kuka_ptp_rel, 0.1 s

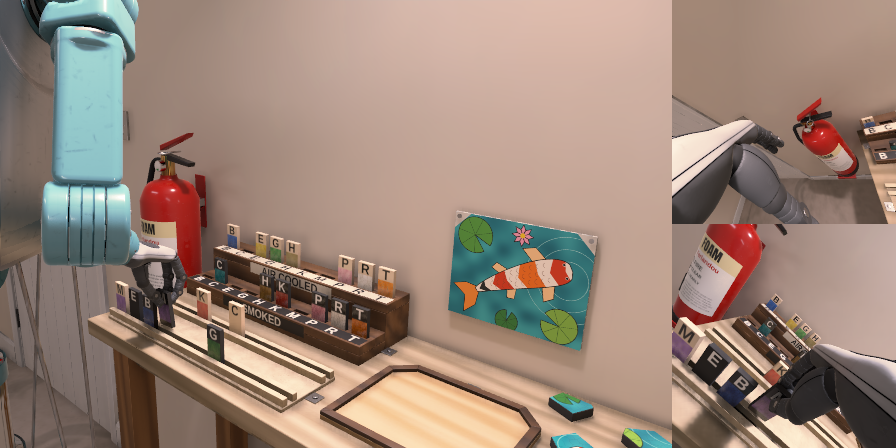R joints -34 12 -26 118 -54 -64 79, 239 -225 84, 17 -11 -98, 81 -55 21, 4, tips 15 36 124, 21 55 126, 4 56 125. L joints 120 9 -107 111 76 -76 105, 409 -20 442, 0 0 -100, -100 0 0, 96, tips 15 12 123, 21 -106 124, 4 -106 125. Torso joints 540. Base. Camera -699 -619 489, 96 8 -26, 9 -100 3

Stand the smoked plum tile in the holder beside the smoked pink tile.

R: PTP_REL {A1 -0.33, A2 1.22, A3 1.23, A4 4.20, A5 2.55, A6 -1.91, A7 -3.03}
R: GRIP(0.0)
L: PTP_REL {A1 -0.06, A2 -0.01, A3 -0.06, A4 0.04, A5 -0.09, A6 0.03, A7 0.08}
